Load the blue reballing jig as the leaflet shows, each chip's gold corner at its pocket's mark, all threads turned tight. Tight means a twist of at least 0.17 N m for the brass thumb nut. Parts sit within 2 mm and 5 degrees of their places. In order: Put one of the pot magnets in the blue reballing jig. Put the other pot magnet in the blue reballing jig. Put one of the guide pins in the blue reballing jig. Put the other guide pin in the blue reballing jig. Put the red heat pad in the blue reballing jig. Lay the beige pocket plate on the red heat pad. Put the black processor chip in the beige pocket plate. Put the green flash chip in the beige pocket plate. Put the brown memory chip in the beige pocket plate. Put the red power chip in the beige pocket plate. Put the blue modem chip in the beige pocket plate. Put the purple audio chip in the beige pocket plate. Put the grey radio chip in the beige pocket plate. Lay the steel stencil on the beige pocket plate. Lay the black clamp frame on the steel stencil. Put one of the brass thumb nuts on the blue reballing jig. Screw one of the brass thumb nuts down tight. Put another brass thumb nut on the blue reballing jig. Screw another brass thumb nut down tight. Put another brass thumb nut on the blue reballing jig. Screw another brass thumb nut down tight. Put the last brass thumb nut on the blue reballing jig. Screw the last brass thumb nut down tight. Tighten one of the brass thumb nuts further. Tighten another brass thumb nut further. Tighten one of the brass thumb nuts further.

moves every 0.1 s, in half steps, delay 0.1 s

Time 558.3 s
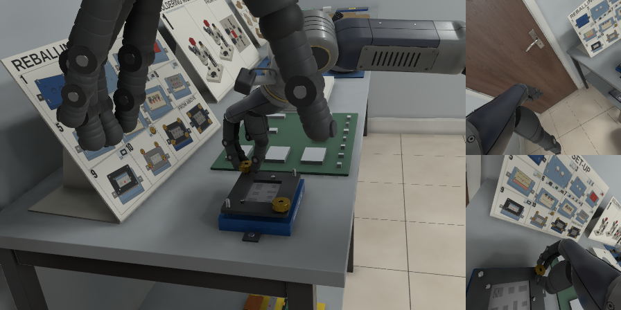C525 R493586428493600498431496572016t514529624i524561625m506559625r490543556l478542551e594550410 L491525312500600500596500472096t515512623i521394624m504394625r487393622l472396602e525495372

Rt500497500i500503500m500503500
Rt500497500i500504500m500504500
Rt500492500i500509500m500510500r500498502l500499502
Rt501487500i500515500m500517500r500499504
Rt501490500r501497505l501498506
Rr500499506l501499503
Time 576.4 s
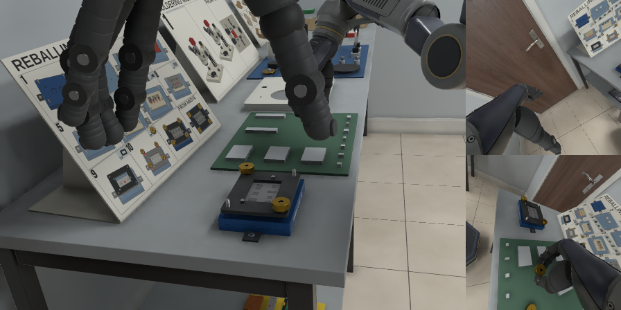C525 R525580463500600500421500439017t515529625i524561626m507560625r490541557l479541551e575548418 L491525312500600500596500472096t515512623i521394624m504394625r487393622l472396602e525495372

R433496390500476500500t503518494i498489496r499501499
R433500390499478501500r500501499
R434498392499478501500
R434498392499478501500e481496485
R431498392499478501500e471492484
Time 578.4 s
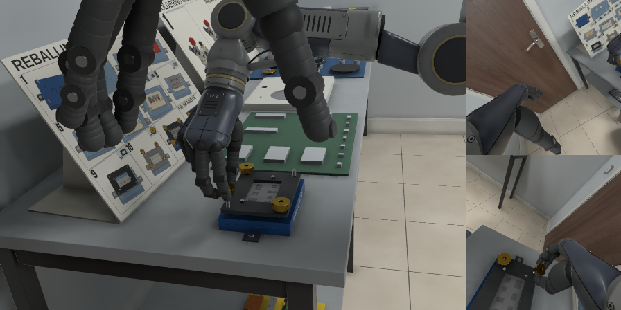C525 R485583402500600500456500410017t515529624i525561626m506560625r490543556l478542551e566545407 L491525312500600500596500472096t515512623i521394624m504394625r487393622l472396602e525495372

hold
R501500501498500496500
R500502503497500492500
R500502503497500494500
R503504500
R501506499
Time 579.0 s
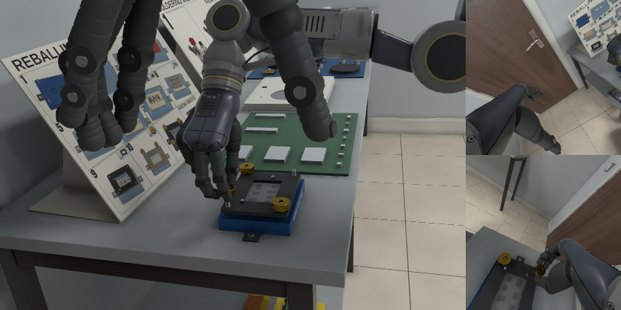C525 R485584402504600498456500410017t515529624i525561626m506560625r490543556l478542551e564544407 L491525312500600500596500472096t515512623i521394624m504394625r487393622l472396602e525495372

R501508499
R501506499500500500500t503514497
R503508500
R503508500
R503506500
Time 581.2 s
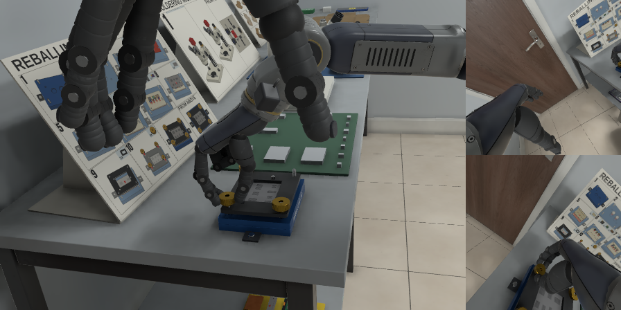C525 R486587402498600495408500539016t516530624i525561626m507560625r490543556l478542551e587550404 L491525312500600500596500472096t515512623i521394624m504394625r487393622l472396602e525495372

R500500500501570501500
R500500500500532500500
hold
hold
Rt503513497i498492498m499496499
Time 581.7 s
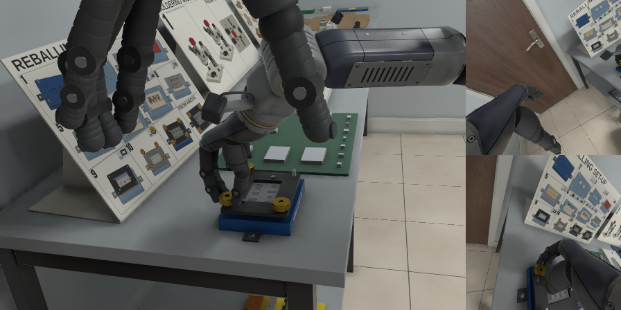C525 R486587402496600496431500572016t515529624i524560626m507560625r490543556l478542551e583549400 L491525312500600500596500472096t515512623i521394624m504394625r487393622l472396602e525495372

R500500500501500499500t501504499i499498499m500499499
Rt500499500i500501500m500501500
R501500501500500500500t500498500i500502500m501503500
Rt500497500i500504500m500504500
Rt500496500i500505500m500506500r500500501
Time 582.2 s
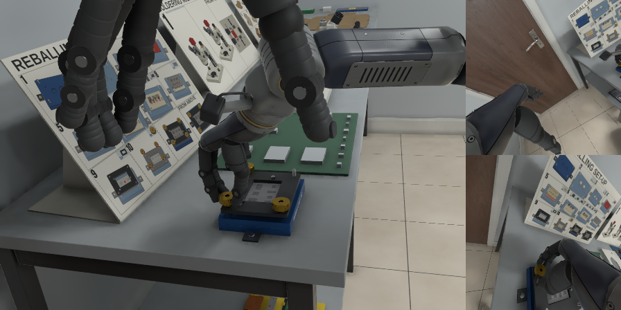C525 R485587402496600497431500572020t515527624i524562626m507561625r490543556l478542551e583549400 L491525312500600500596500472096t515512623i521394624m504394625r487393622l472396602e525495372

Rt500487499i500514499m500513500r500499502l500499501
Rt500488500i500515500m500515501r500498506l500498505
Rt500492500r500499504l500499504
Rr500499503l501499506
Rr500498503
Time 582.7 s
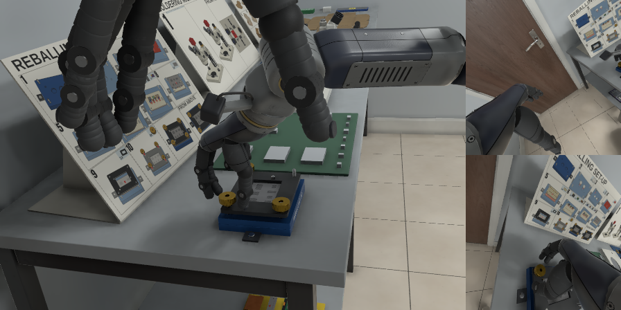C525 R485587402496600497431500572050t515514624i524579626m507578626r490541561l478540555e583549400 L491525312500600500596500472096t515512623i521394624m504394625r487393622l472396602e525495372

Rr500498504l501499504
R501500499500490500500l500500502
R501500499501452499500r500500502
R501498499501416499500r500501501l500500501
R500496500501404499500r500501501
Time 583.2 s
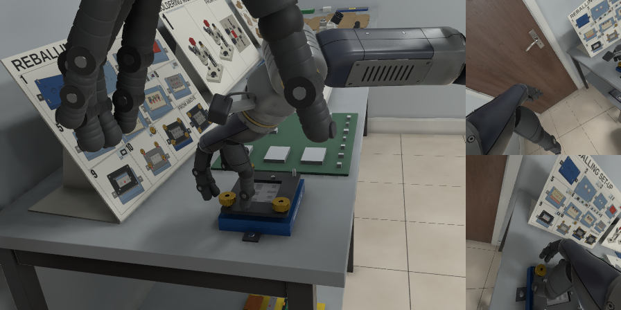C525 R485587402498600497421500561050t515514624i524579626m507579626r490539565l478539559e585549402 L491525312500600500596500472096t515512623i521394624m504394625r487393622l472396602e525495372

R500496500503404500500r500501501e510502531
R501498499501404501500e494500530
R501498499501404501500e478500526
R500498497501402501500
R501496499501398501500e441490519
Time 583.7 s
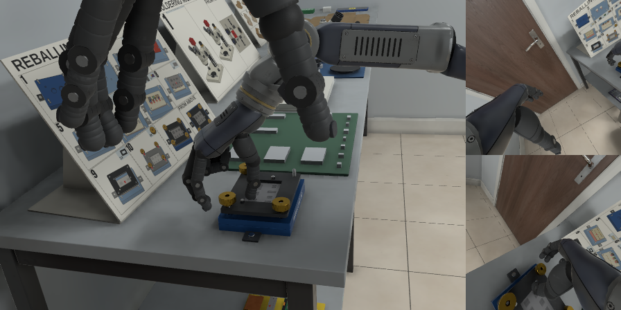C525 R486587402501600500405501467050t515514624i524579626m507579626r490540566l478539560e583550411 L491525312500600500596500472096t515512623i521394624m504394625r487393622l472396602e525495372

R514496494500426503500
R535498492500468503500
R547500500
R545500523
R521502533
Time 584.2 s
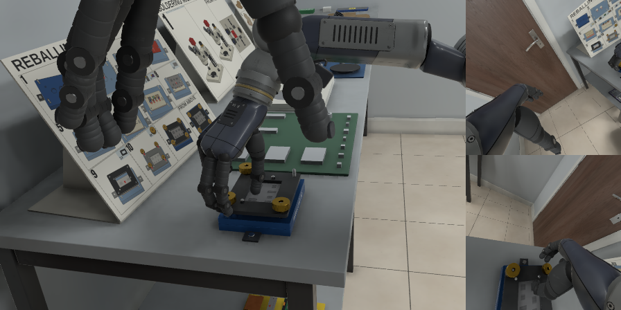C525 R492587402499600501428500431051t515514624i524579626m507581626r490540566l478539560e585550412 L491525312500600500596500472096t515512623i521394624m504394625r487393622l472396602e525495372

R491504533m499495499
R473502535m497491498
R469502539m496487498
R474502542m496483498
R479500543i496492499m498485498
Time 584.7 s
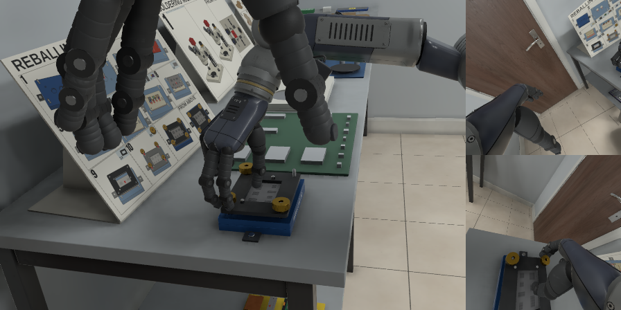C525 R489587408500600500429500430057t515514624i527589626m506582625r490540566l478539560e579549413 L491525312500600500596500472096t515512623i521394624m504394625r487393622l472396602e525495372

R481498512i495485499m500498500
R480494462i497485499m501504501
R502494436500500500500i500497500
R538500442i501502501m501504501
R554502477
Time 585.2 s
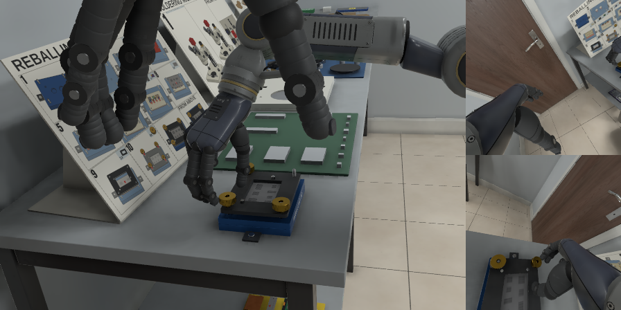C525 R487587403500600500428500431048t515514624i523576625m506578625r490540566l478539560e580549413 L491525312500600500596500472096t515512623i521394624m504394625r487393622l472396602e525495372

R547502517m500501500
R521502533i500501500
R490502534
R473502535m498491499
R470502538m497487499
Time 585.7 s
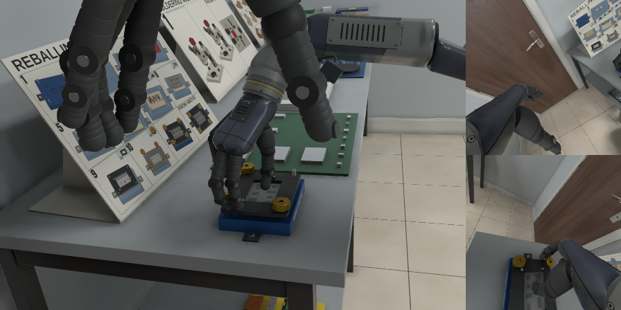C525 R492587405500600499429499430056t515514624i523579626m510591626r490540566l478539560e582549413 L492525312500600500596500472096t515512623i521394624m504394625r487393622l472396602e525495372

R474502542m496483498
R479500543i497492500m498485498
R481498512i497486500m499496499
R480494462i498486499m501503501
R502494439i499493499m501505501
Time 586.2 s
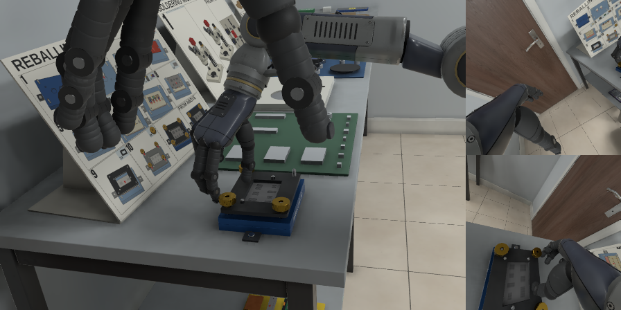C525 R486587410500600500428500431047t515514624i523578625m505574624r490540566l478539560e576548414 L491525313500600500596500472096t515512623i521394624m504394625r487393622l472396602e525495372

R539498444i500498500m501504501
R553502476i501503500
R546504515i501505501m500501500
R520502535
R490502534
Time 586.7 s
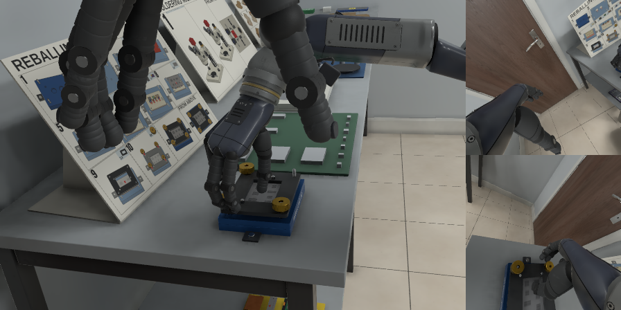C525 R494587403500600500428500430053t515514624i523578625m507585626r490540566l478539560e585550413 L492525312500600500596500472096t515512623i521394624m504394625r487393622l472396602e525495372

R473502535m498491499
R469500539m497487499
R474500542m497484498
R479500543i497492499m499486498
R481498512i497486500m500498500
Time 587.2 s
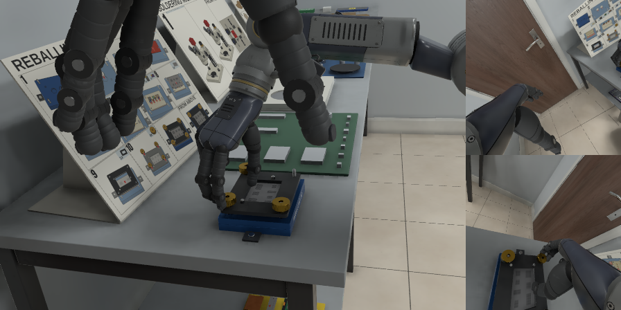C525 R488587409500600500429500430056t515514624i526591625m506578625r490540566l478539560e578549414 L491525312500600500596500472096t515512623i521394624m504394625r487393622l472396602e525495372

R480494462i498486499m500503501
R502494439i500496500m501505501
R539500444i501500500
R554502477i501503500
R547502517i500503500m500501500
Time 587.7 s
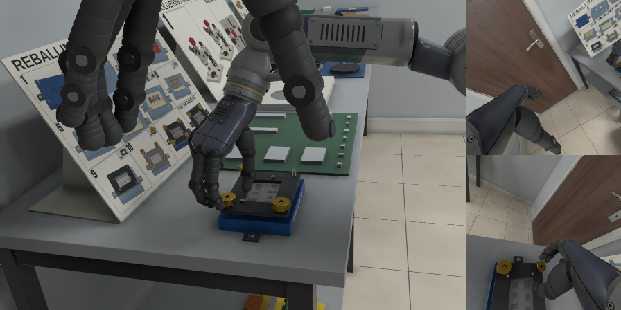C525 R488587402500600500428500431048t515514624i523576625m506579625r490540566l478539560e580549413 L491525312500600500596500472096t515512623i521394624m504394625r487393622l472396602e525495372

R520502535
R488502533
R473502535m498491499
R470502538m497487499
R474502542m496484498
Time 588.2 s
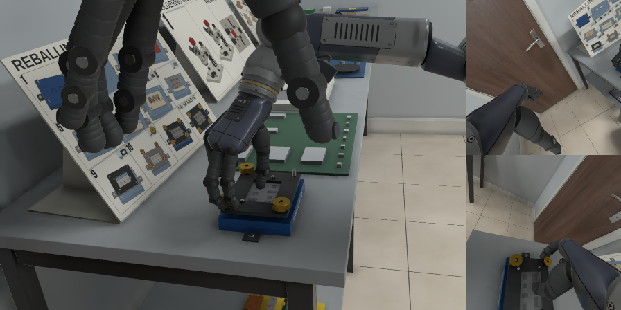C525 R491587406500600499429499430058t515514624i526583625m508590626r490540566l478539560e580549413 L491525312500600500596500472096t515512623i521394624m504394625r487393622l472396602e525495372

R480502545i497492500m498485498
R481498512i497486500m499496499
R479494464i498486500m501503501
R483492454i499493500m501505501
R494496475i500498500m501504501
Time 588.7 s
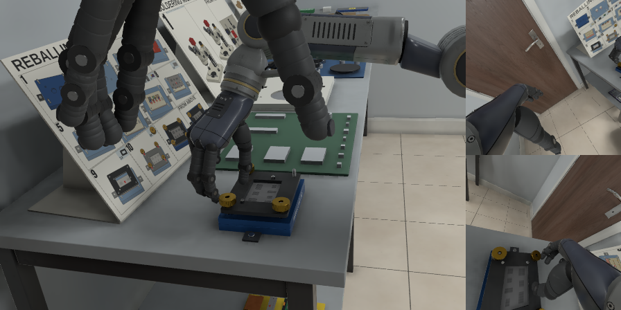C525 R484586407500600500428500431047t515514624i523576625m506576625r490540566l478539560e575548414 L491525313500600500596500472096t515512623i521394624m504394625r487393622l472396602e525495372

Ri501503500m500502500
Ri501505500
hold
hold
R529500481
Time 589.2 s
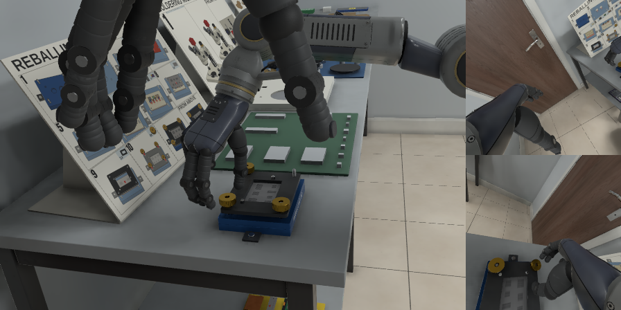C525 R484586405500600500428500431050t515514624i523579625m506579625r490540566l478539560e575548414 L491525312500600500596500472096t515512623i521394624m504394625r487393622l472396602e525495372

R554502466
R558504488
R542502523
R510502534
R483502533
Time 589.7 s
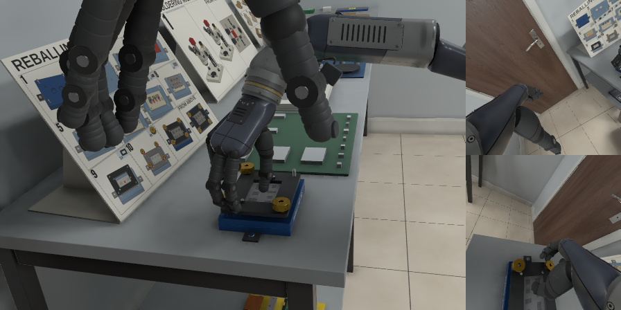C525 R494587403499600500428500431053t515514624i523579625m507585626r490540566l478539560e585550413 L492525312500600500596500472096t515512623i521394624m504394625r487393622l472396602e525495372

R471502536m498489499
R473502538m497485499
R477500542m498483498
R480500536i497489500m499488498
R480498498i497485500m500499500
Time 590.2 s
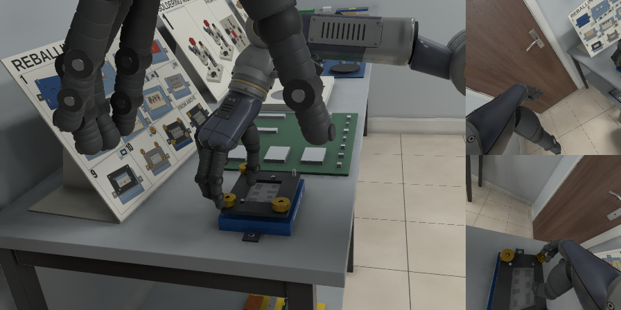C525 R487587411500600500428500431054t515514624i525590625m506575624r490540566l478539560e577548414 L491525312500600500596500472096t515512623i521394624m504394625r487393622l472396602e525495372

R484494452i499487500m501505501
R514496439i500498500m501506501
R545500449i500501500
R553502487i501504500m500502500
R540502524
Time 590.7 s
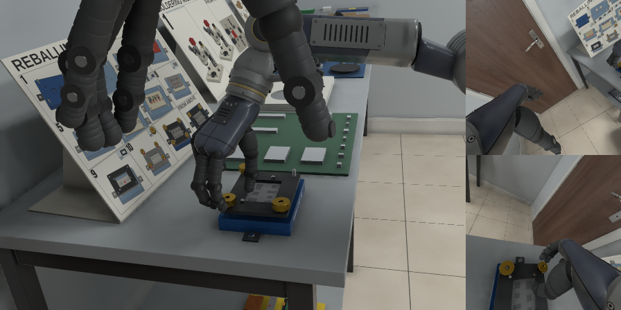C525 R491587401500600500428500431049t515514624i523577625m506579625r490540566l478539560e584550413 L491525312500600500596500472096t515512623i521394624m504394625r487393622l472396602e525495372

R511502535
R483502533m499494500
R471502536m498489499
R472502539m497485499
R477502542i498497500m497483498
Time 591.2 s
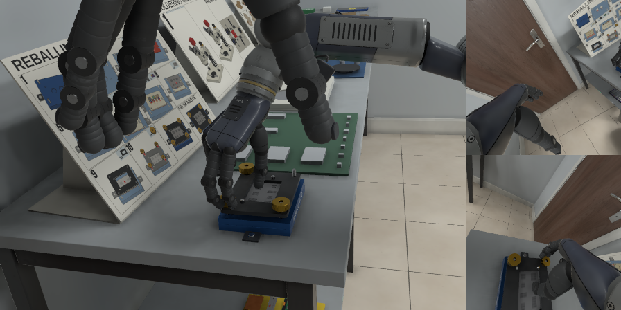C525 R490587407500600499429499430058t515514624i527585625m507588626r490540566l478539560e579549414 L491525312500600500596500472096t515512623i521394624m504394625r487393622l472396602e525495372

R481500537i496490500m499488498
R480498498i496485500m499500500
R484494452i498487500m501505501e487498488
R514494439i499496500m501506501
R545498452i500501500
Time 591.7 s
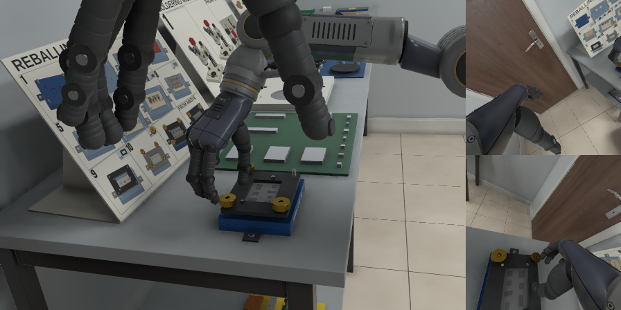C525 R485586405500600500428500431048t515514624i523576625m506577625r490540566l478539560e577549412 L491525313500600500596500472096t515512623i521394624m504394625r487393622l472396602e525495372

R552502488i501504500
R540504524
R511502535
R483502533
R473502535m497489499
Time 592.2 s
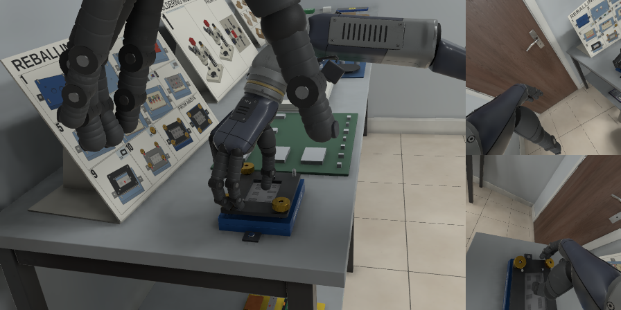C525 R494587404500600499429499430055t515514624i523579625m509589626r490540566l478539560e583550412 L492525312500600500596500472096t515512623i521394624m504394625r487393622l472396602e525495372

R472502539m497485499
R476502543m497483498
R481500537i497490500m499488498
R480498498i497485500m500499500
R484494452i499487500m501505501
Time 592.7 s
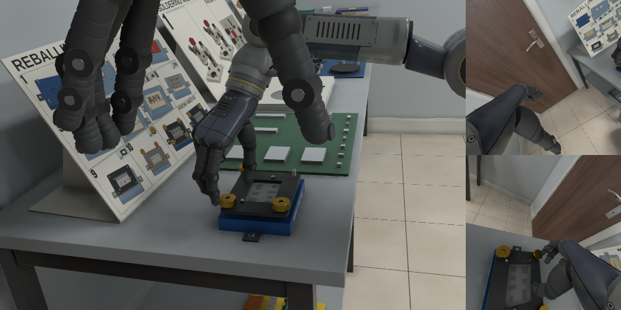C525 R486587412500600500428500431049t515514624i524583625m505573624r490540566l478539560e576548413 L491525312500600500596500472096t515512623i521394624m504394625r487393622l472396602e525495372

R512494437i499495500
R545500452i500501500
R553504490i501504500
R542502523m500501500
R511502535
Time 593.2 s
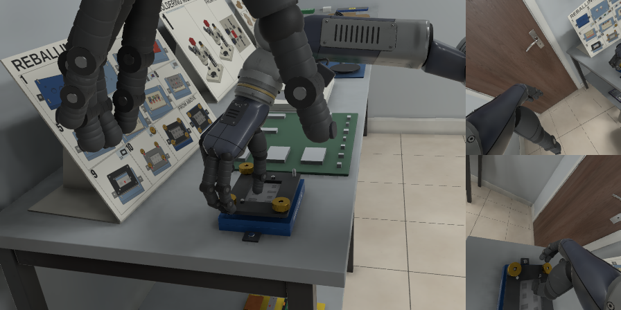C525 R492587402500600500428500431049t515514624i523577625m506580625r490540566l478539560e584550412 L491525312500600500596500472096t515512623i521394624m504394625r487393622l472396602e525495372

R483502533i500501500m499494499
R470502535m497489499
R472502539m496485499
R476500543m497483498
R480500539i496490500m499488498
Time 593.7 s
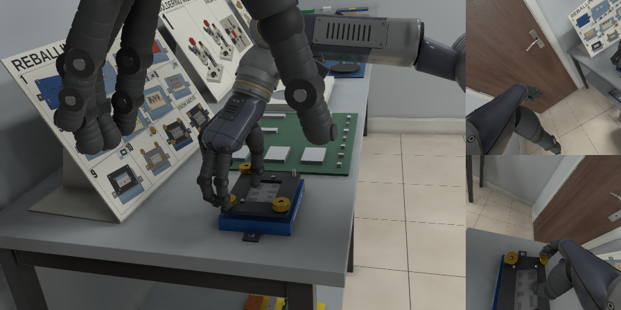C525 R489587408500600499429500430056t515514624i527590625m506580625r490540566l478539560e578549413 L491525312500600500596500472096t515512623i521394624m504394625r487393622l472396602e525495372

R479496499i495484500m500499500
R480494454i498487500m501505501
R494494448i499494500
R513496466i501501500
R514498485i501504500
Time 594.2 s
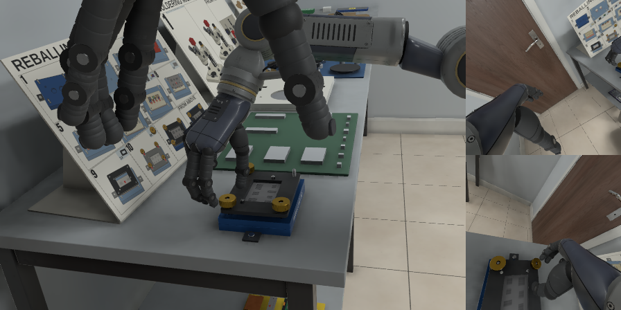C525 R485586404500600500428500431047t515514624i522574625m506578625r490540566l478539560e577549413 L491525312500600500596500472096t515512623i521394624m504394625r487393622l472396602e525495372

Ri501505500m500501500
hold
hold
R503484500t500505500i500496500m500496500
R507472507m500495500
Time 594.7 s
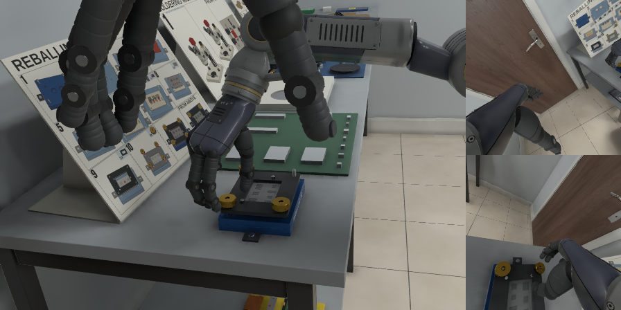C525 R486586403500600500428500431050t515514624i523579625m506579625r490540566l478539560e577549412 L491525312500600500596500472096t515512623i521394624m504394625r487393622l472396602e525495372

R521472530t500505500i500495500
R536480558t500504500i500496500m500495500
R549490582t500504500i500496500
R558498596t500505500i500498500m500498500l500500499
R563500603t501518496i500492499m500492498r500500498l500500498
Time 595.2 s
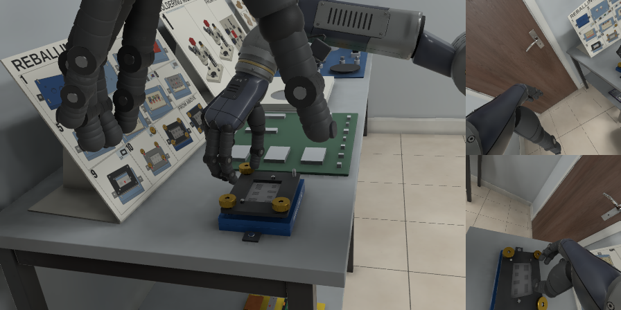C525 R495581417499600500428500431036t515521624i523572625m506572625r490540566l478539560e582550414 L491525312500600500596500472096t515512623i521394624m504394625r487393622l472396602e525495372

R561498604t500504499i500498500m500498500r499500500l501500500
R563500603t500497500i501500500m500500501r500500501
R561500601
R561500601
R561498604m500501500
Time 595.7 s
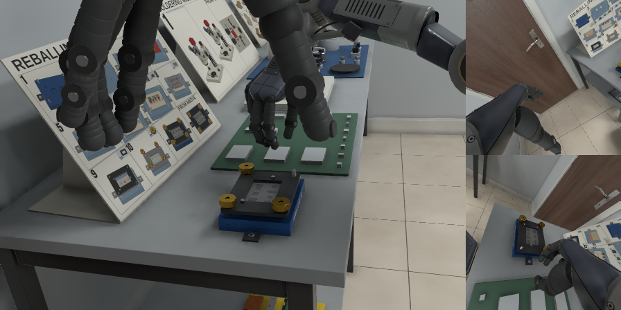C525 R512581445499600500428499431031t515524624i524570625m506570626r490540566l479539560e581549417 L491525312500600500596500472096t515512623i521394624m504394625r487393622l472396602e525495372

R561498604
R561500601
R561500601e463484548
R558502596
R546518576
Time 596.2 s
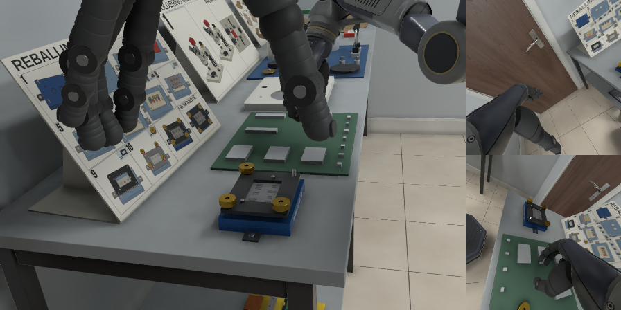C525 R528581474499600500428499431033t515523624i524571625m506571626r490540566l479539560e573546429 L491525312500600500596500472096t515512623i521394624m504394625r487393622l472396602e525495372

R533536553
R516540524
R504532504
R500518497
hold
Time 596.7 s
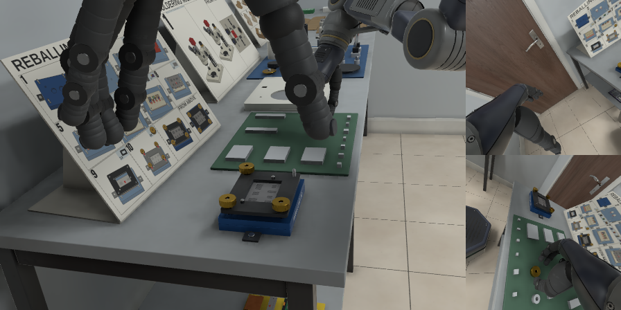C525 R534590483500600500428500431033t515523624i524571625m506571626r490540566l479539560e573545433 L491525313500600500596500472096t515512623i521394624m504394625r487393622l472396602e525495372

R501498499
hold
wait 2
R500498497
R500498494
hold
